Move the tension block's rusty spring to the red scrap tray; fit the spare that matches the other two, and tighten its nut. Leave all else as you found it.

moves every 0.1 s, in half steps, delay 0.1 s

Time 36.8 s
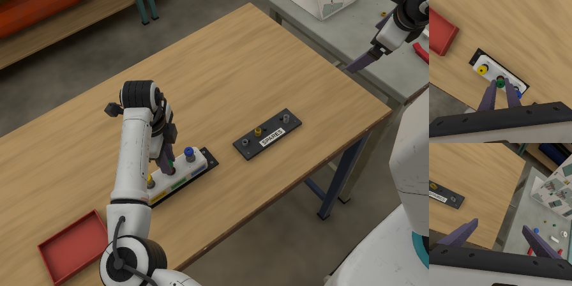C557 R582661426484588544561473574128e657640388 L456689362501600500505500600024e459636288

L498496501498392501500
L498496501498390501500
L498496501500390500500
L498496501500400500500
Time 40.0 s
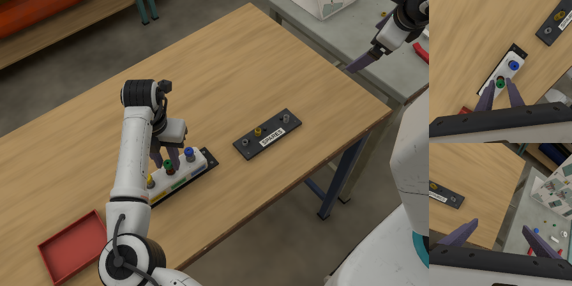C557 R582661426484588544561473574128e657640388 L456689362500600500597500474032e459634288

L500500500500608500500
L500500500500608500500
L497500500500608500500
L497500500500608500500
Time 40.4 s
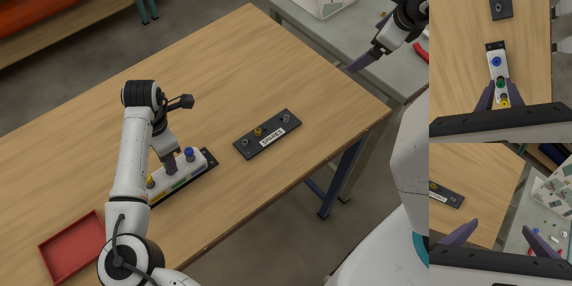C557 R582661426484588544561473574128e657640388 L456689362500600500547500412032e458633288

L500500500499608498500
L502500499499608498500
L500500500500608500500
L500500500501608502500
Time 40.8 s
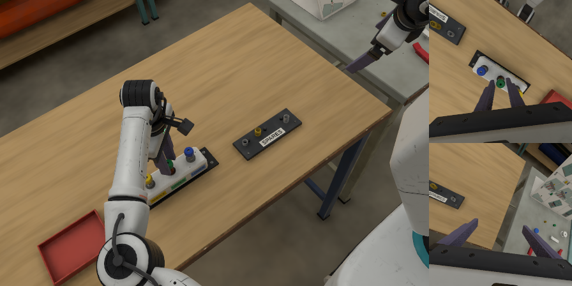C557 R582661426484588544561473574128e657640388 L456689362500600500469500405032e459633288

L500500500500608500500
L500500500500608500500
L500500500500602500500
L500500500500564500500
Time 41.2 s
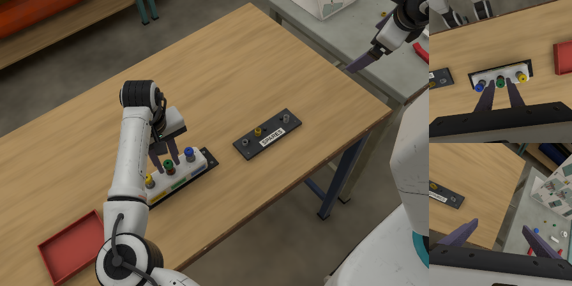C557 R582661426484588544561473574128e657640388 L456689362500600500410500457032e458632288

hold
hold
hold
L500502500500500500467
hold
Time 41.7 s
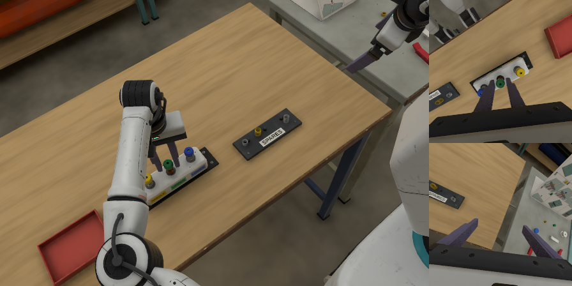C557 R582661426484588544561473574128e657640388 L456689362500600500403500474032e458632288

hold
hold
hold
hold
L500498500500476500500
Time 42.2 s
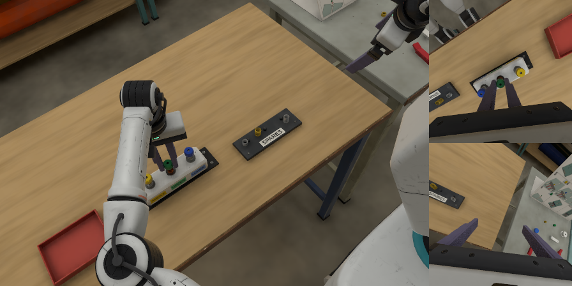C557 R582661426484588544561473574128e657640388 L456689362500600500403500475023e458632288

L500498500500432500500
L500498500498402501500
L500498500498394501500
L500496500500392500500
